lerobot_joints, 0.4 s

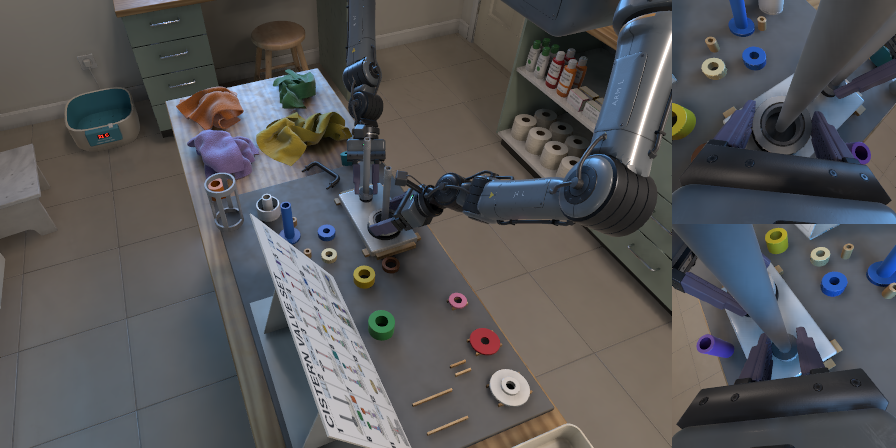R joints 43 43 -103 97 -3 -8 -134, 371 -52 842, 27 68 -68, 93 -36 0, 34. L joints 45 40 -116 101 20 -28 -123, 371 55 844, 50 -53 -68, -72 -69 0, 74. Torso joints 650. Base. Camera 741 789 1697, -22 -65 -73, -94 35 -2
{"right_j1.pos": 43.5, "right_j2.pos": 43.3, "right_j3.pos": -103.1, "right_j4.pos": 96.7, "right_j5.pos": -3.0, "right_j6.pos": -8.3, "right_j7.pos": -134.3, "right_grip.pos": 36, "left_j1.pos": 45.3, "left_j2.pos": 40.4, "left_j3.pos": -115.7, "left_j4.pos": 101.3, "left_j5.pos": 19.7, "left_j6.pos": -27.6, "left_j7.pos": -122.6, "left_grip.pos": 79, "t1.pos": 650.4, "forward.pos": 0.0, "left.pos": 0.0, "turn_left.pos": 0.0}

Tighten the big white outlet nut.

{"right_j1.pos": 26.2, "right_j2.pos": 35.8, "right_j3.pos": -98.7, "right_j4.pos": 100.7, "right_j5.pos": 33.9, "right_j6.pos": -42.3, "right_j7.pos": -132.5, "right_grip.pos": 27, "left_j1.pos": 62.7, "left_j2.pos": 36.1, "left_j3.pos": -124.6, "left_j4.pos": 89.6, "left_j5.pos": -3.4, "left_j6.pos": 10.6, "left_j7.pos": -133.3, "left_grip.pos": 70, "t1.pos": 650.4, "forward.pos": 0.1, "left.pos": -0.1, "turn_left.pos": 0.0}
